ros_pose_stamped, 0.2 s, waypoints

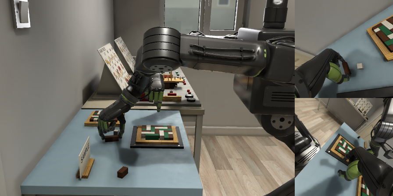R 385 -141 75, 0 0 -100, -9 100 0, 20, tips 15 22 124, 15 71 126, 6 44 74, -10 40 66, -21 39 60. L 538 47 21, 0 0 -100, -95 -30 0, 28, tips 15 -16 124, 15 -74 125, 6 -44 72, -10 -40 64, -21 -39 58. Base. Camera 318 911 419, 10 -95 -28, -99 -11 1
right_pose: {position: {x: 0.3850, y: -0.1413, z: 0.0748}, orientation: {x: -0.046, y: 0.999, z: 0.001, w: 0.002}}
right_gripper: {position: 0.0200}
right_thumb: {thumb_x: 0.0151, thumb_y: 0.0223, thumb_z: 0.1244}
right_index: {index_x: 0.0150, index_y: 0.0708, index_z: 0.1255}
right_middle: {middle_x: 0.0062, middle_y: 0.0437, middle_z: 0.0740}
right_ring: {ring_x: -0.0096, ring_y: 0.0404, ring_z: 0.0656}
right_little: {little_x: -0.0210, little_y: 0.0388, little_z: 0.0598}
left_pose: {position: {x: 0.5384, y: 0.0466, z: 0.0211}, orientation: {x: 0.806, y: -0.593, z: 0.001, w: 0.001}}
left_gripper: {position: 0.0279}
left_thumb: {thumb_x: 0.0151, thumb_y: -0.0161, thumb_z: 0.1243}
left_index: {index_x: 0.0152, index_y: -0.0742, index_z: 0.1254}
left_middle: {middle_x: 0.0058, middle_y: -0.0438, middle_z: 0.0717}
left_ring: {ring_x: -0.0097, ring_y: -0.0404, ring_z: 0.0638}
left_little: {little_x: -0.0209, little_y: -0.0394, little_z: 0.0576}
base: {forward: 0.0000, left: 0.0000, turn_left: 0.000}

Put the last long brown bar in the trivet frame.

right_gripper: {position: 0.0203}
right_thumb: {thumb_x: 0.0152, thumb_y: 0.0220, thumb_z: 0.1244}
right_index: {index_x: 0.0148, index_y: 0.0710, index_z: 0.1255}
right_middle: {middle_x: 0.0058, middle_y: 0.0430, middle_z: 0.0735}
right_little: {little_x: -0.0216, little_y: 0.0387, little_z: 0.0598}
left_pose: {position: {x: 0.5342, y: 0.0466, z: 0.0363}, orientation: {x: 0.804, y: -0.594, z: 0.000, w: 0.001}}
left_gripper: {position: 0.0129}
left_thumb: {thumb_x: 0.0160, thumb_y: -0.0279, thumb_z: 0.1225}
left_index: {index_x: 0.0162, index_y: -0.0612, index_z: 0.1229}
left_middle: {middle_x: 0.0064, middle_y: -0.0438, middle_z: 0.0687}
left_ring: {ring_x: -0.0097, ring_y: -0.0404, ring_z: 0.0609}
left_little: {little_x: -0.0207, little_y: -0.0394, little_z: 0.0559}
base: {forward: 0.0000, left: 0.0002, turn_left: 0.000}
